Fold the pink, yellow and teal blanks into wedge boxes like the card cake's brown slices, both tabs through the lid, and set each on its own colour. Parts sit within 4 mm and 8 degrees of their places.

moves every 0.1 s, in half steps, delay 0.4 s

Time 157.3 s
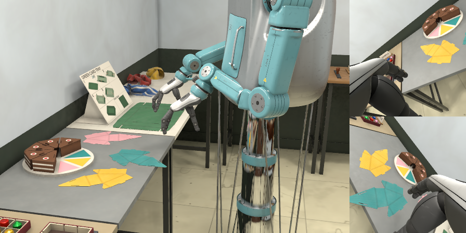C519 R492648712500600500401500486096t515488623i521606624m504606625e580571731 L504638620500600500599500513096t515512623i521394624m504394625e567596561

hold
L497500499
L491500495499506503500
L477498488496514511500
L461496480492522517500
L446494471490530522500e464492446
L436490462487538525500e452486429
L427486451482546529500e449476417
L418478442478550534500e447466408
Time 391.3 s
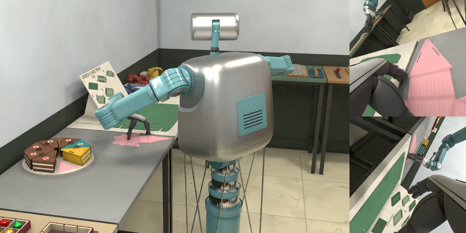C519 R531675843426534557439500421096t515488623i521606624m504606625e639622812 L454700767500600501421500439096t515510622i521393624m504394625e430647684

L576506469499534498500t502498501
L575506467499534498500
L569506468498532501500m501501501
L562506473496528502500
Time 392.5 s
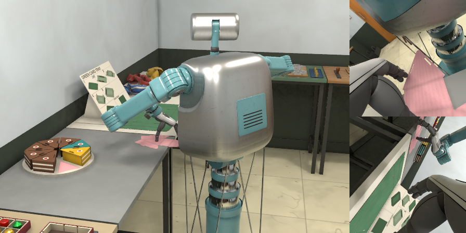C519 R531675843426534557439500421096t515488623i521606624m504606625e639622812 L491700754499600500401499488096t516511623i521395624m505394626e435653691

L496504500 B498498500
L492504501 B496497500
L486504502 B494495500
L480504504t498497501 B492494500
L476504504 B490492501
L474504505 B489492501
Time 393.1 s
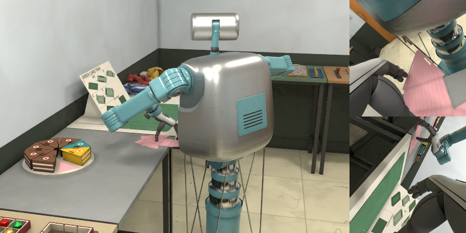C519 R531675843426534557439500421096t515488623i521606624m504606625e640622812 L491700754499600500401499488096t516510622i521394624m505393626e435653691

L470504506 B489491500
L468504507 B489491500
L470504506 B489491500
L472504506 B489492501
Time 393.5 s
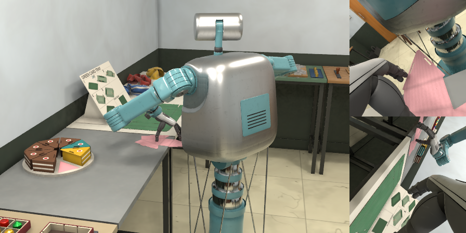C519 R536675842426534557439500421096t515488623i521606624m504606625e644622811 L491700754499600500401499488096t516510622i521394624m505393626e439652690

L474504505 B490492501
L478504505 B492493500
L482504503 B493495500
L486504504 B495496500
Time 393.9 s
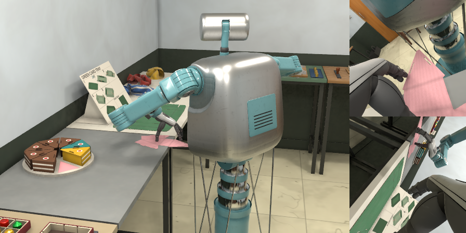C519 R542675841425534557439500421096t515488623i521606624m504606625e650622810 L491700754499600500401499488096t516510623i521394624m505393626e444651688

hold
hold
L498504501
L497504499
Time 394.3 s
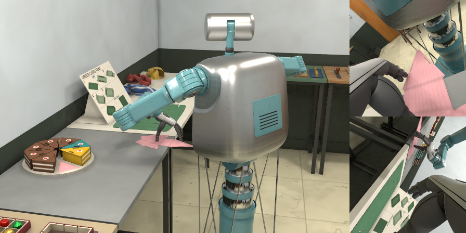C519 R547675840425534557439500421096t515488623i521606624m504606625e655622809 L491700754499600500401499488096t515510623i521394624m505393626e448650687

hold
hold
hold
hold
